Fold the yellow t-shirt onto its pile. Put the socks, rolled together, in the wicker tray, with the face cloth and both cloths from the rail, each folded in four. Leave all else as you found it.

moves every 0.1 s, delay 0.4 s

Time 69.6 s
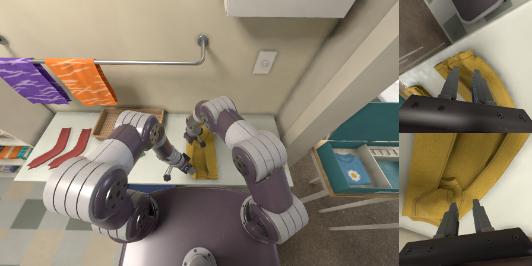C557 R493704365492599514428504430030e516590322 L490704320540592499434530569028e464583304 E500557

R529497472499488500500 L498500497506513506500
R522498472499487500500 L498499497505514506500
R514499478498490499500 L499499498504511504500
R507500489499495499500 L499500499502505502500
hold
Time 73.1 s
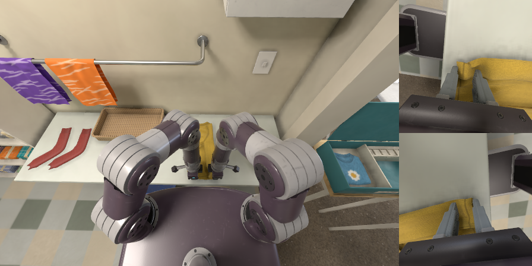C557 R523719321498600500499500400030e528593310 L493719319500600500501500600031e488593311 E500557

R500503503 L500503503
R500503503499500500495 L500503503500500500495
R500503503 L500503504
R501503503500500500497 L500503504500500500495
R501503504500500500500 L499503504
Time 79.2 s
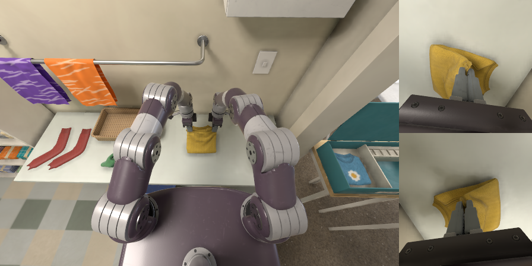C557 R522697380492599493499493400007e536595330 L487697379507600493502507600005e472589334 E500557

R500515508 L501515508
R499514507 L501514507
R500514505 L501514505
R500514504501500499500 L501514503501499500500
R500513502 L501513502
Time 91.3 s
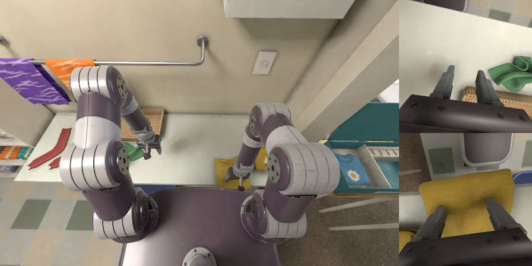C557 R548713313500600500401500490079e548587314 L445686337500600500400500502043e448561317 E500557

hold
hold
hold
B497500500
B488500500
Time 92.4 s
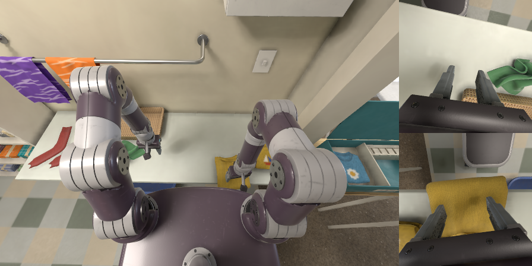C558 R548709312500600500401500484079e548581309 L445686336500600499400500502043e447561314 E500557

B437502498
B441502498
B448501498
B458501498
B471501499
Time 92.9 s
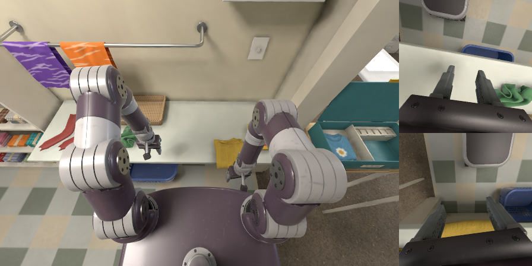C557 R548708313500600500401500484079e548581312 L445686337500600500400500502043e448561317 E500557

B484500500
hold
hold
hold
hold
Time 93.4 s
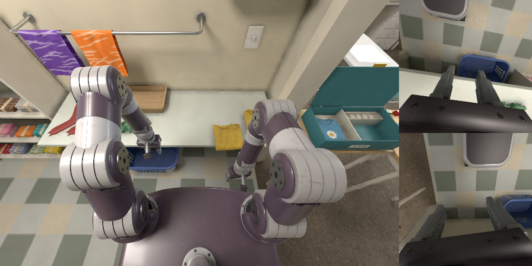C557 R548708315500600501401500484079e548581314 L445685339500600500400500502043e448562319 E500557

R500499497
hold
hold
hold
R500499505504494499500 Le500501495
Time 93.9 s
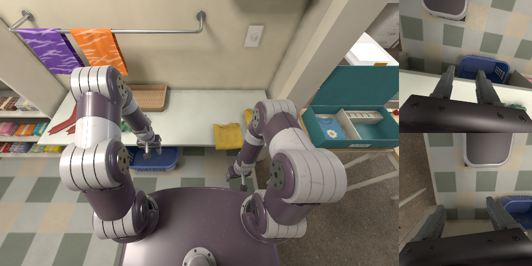C557 R548708313500600500401500484079e548581311 L445686337500600500400500502043e448562316 E500557

R500498510508488498496
R500497511509485497500
R500497512509485497496
R500498513509485497500
R500498513509485497500
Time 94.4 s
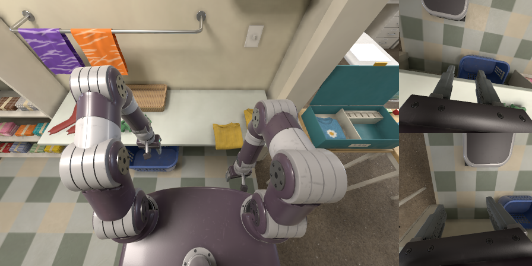C557 R548707314500600502402501481079e548580311 L445685337500600500400500502043e448561316 E500557

R500498512510485497500
R500499512510485497495
R499499512509485497500
R499498512509486497500
R499498512510486497500
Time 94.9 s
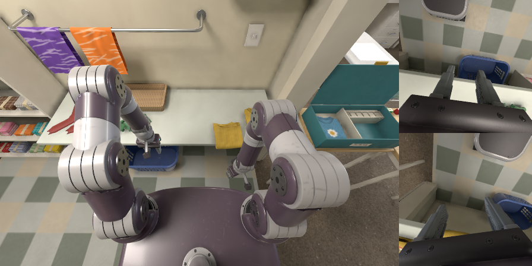C557 R548705321503598519411511455073e546579310 L445684338500600500400500502043e448560316 E500557

R500499513510486496497
R500499512510487494500
R501499512511490493500
R501499513512491492500
R501500513512491491497
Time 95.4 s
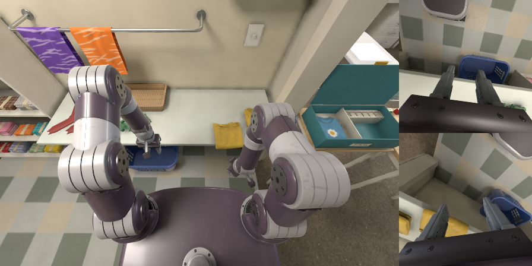C557 R548705328501593536427526436068e547582310 L445684338500600500400500502043e448560316 E500557

R500501513512491491500e493517505
R500502513512491492500e494520508 Le500501500
R500503512512491492500e495522507 Le500500501
R500503512512491492500e496523506 Le500500502
R500504512512491491500
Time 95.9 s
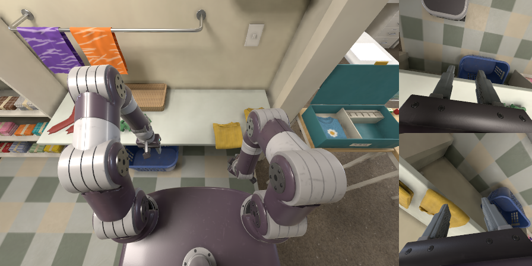C557 R548705336505584554446548430062e545588310 L445684338500600500400500502043e448560316 E500557

R500504513512491491496
R500505513512491492500
R500506512512491492495
R500506511512491492500
R499506511512491492500
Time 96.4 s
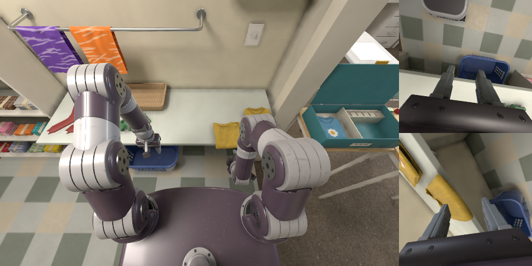C557 R548706343507570571467569436062e543598313 L445683338500600500400500502043e448559316 E500557

R499506511512491492500
R499506511511492492500
R500504506507495495500e505520510 Le500500501
R500501501
hold
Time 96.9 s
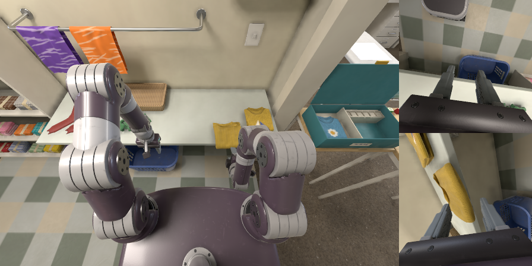C557 R548710350503552585490585449057e545612313 L445683338500600500400500502043e448559316 E500557

hold
R500504505
R500509512
R500510514
R500506514
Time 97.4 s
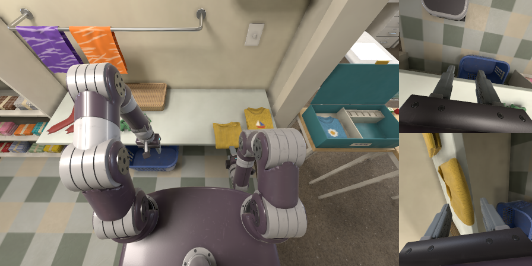C557 R548711353500543590500590457057e547620315 L445683337500600500400500502043e448559316 E500557

R500503513
R500501514
R500500514
R500499514
R501499514
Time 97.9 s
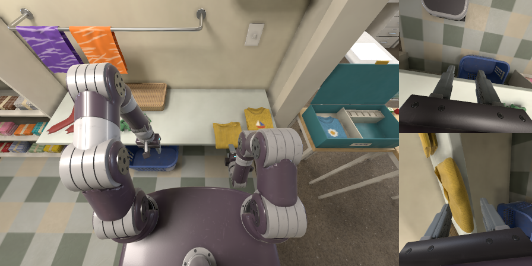C557 R548715359500542591500591458057e547623316 L445683337500600500400500502043e448559316 E500557

R501499513500500500485
R500500507
R500501500500500500473
R500501497
R500501497500500500490
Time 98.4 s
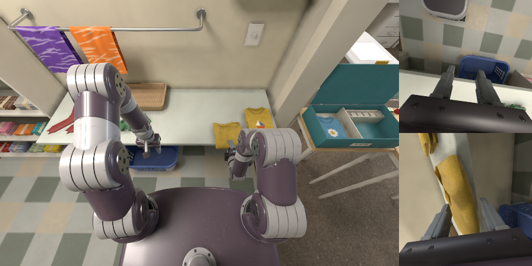C557 R548716367500542591500591458057e548622318 L445683337500600500400500502043e448559316 E500557

R500502497500500500490
R500502497500500500491
R500501497500500500491
R500502496500500500495
R500501497500500500495
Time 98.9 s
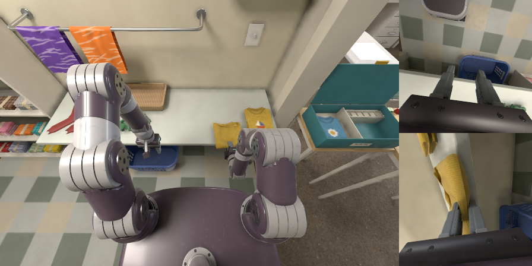C557 R548717368500543590500590457018e548623319 L445683337500600500400500502043e448559316 E500557

hold
hold
hold
hold
hold
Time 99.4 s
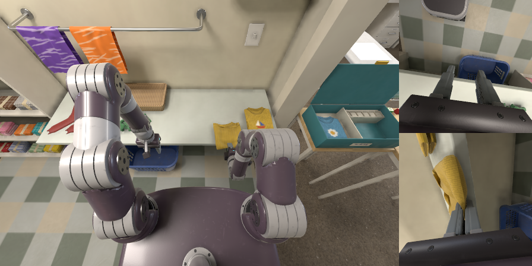C557 R548717367500542591500591458008e548624318 L445683338500600500400500502043e448559316 E500557

R500495498496500500500
R501489499494500500500
R500485501493500500500
R500484502493500500500
R500482503493500499500
R500481504492500499500
R500480505490500500500
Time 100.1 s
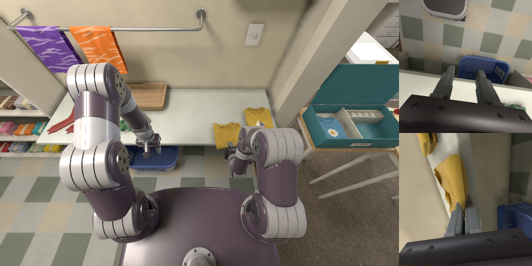C557 R548714367500547588500588453008e548620319 L445683337500600500400500502043e448559316 E500557

R500480506488500500500
R501479507486500500500
R501477508486500500500
R500476509486500500500
R500476509486500500500
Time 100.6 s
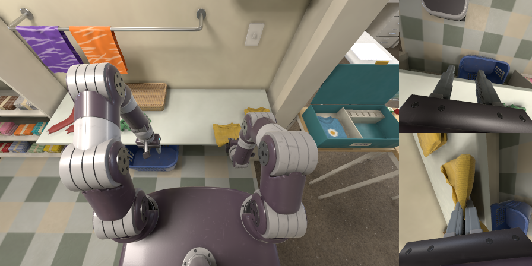C557 R548705369500560580500580440008e547603320 L445683337500600500400500502043e448559316 E500557

R501476509486500499500
R501476509486500499500
R501476508487500500500
R501476508488500500500
R501480508490500500500
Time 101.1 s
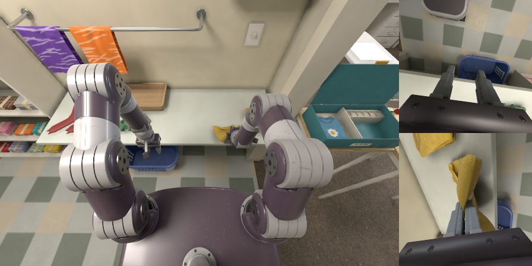C557 R548693374500578563500563422008e548583319 L445683337500600500400500502043e448559316 E500557

R500483507492500500500e500486508 Le500500499
R500485507493500500500
R499486506493500500500
R500486506494500500500
R502487504494500499500
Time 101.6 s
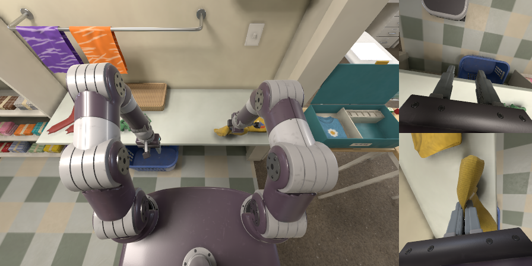C557 R548682378500589545500545411008e548571317 L445683337500600500400500502043e448559316 E500557

R502488503494500499500
R501485504492500500500
R500481506490500500500
R500480506488500500500
R500482505488500500500
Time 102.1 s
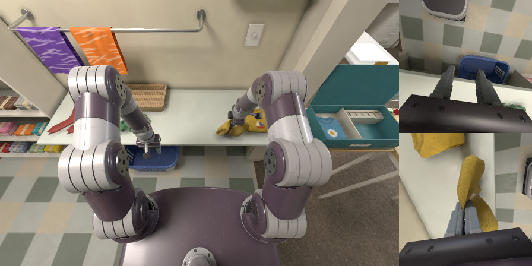C557 R548676381500594534500534406007e548566320 L445684337500600500400500502043e448560315 E500557

R501483504490500500500
R501484503493500499500
R500486502495500499500
R500488501495500500500
R500492500496500500500
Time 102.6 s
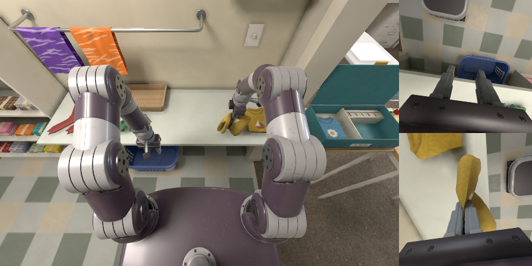C557 R548667385500599516500516401007e548565322 L445684337500600500400500502043e448560315 E500557

R500496500
hold
hold
hold
hold
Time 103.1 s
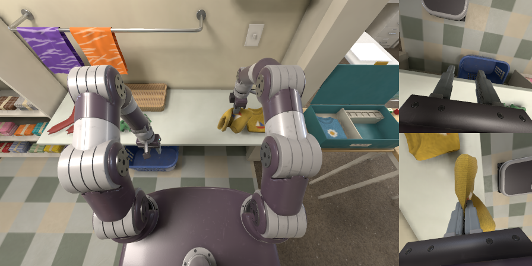C557 R548662386500600507501507400007e548565323 L445684337500600500400500502043e448560315 E500557

hold
R501499498
hold
hold
hold
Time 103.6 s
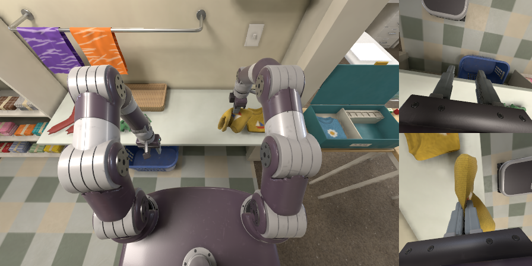C557 R547662386500600507501507400007e548566324 L445684337500600500400500502043e448560315 E500557

hold
hold
hold
hold
hold
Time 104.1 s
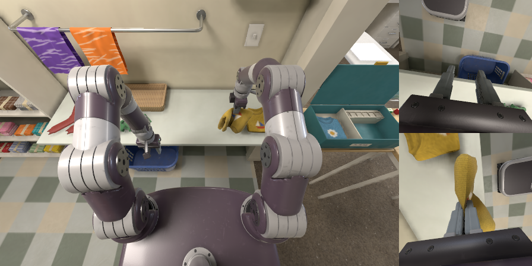C557 R548662386500600507501507400007e548565323 L445684337500600500400500502043e448560315 E500557

hold
hold
hold
hold
hold
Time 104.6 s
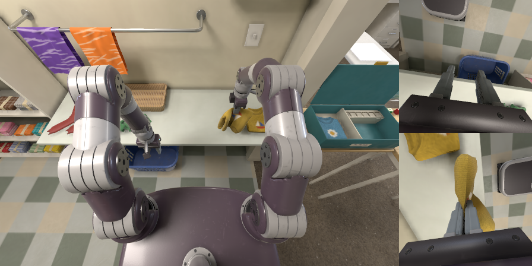C557 R548662386500600507501507400007e548565323 L445684337500600500400500502043e448560315 E500557

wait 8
R500499499500505501500
R500498498500509501500
R500498498500514501500
R500497498500518501500
R500497498500520501500
R500497498500520501500
R500498497500520501500
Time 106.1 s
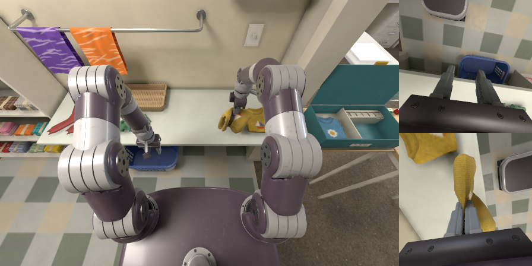C557 R548662386500600507492507401007e548565323 L445684337500600500400500502043e448560315 E500557

R501498497500520502500
R501497498500520502500
R500497498500520501500
R500497498500520501500
R500498497500520501500
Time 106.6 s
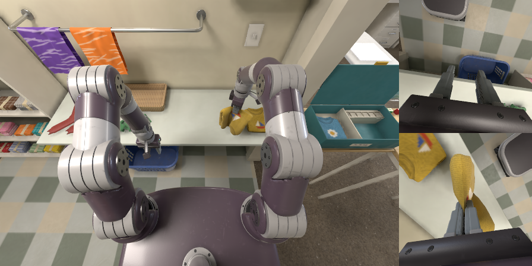C557 R548661385500600507456506410007e548565323 L445684337500600500400500502043e448560315 E500557

R500498497500520501500
R500497498500520501500
R500497498500520502500
R500497498500520502500
R500498497500520501500
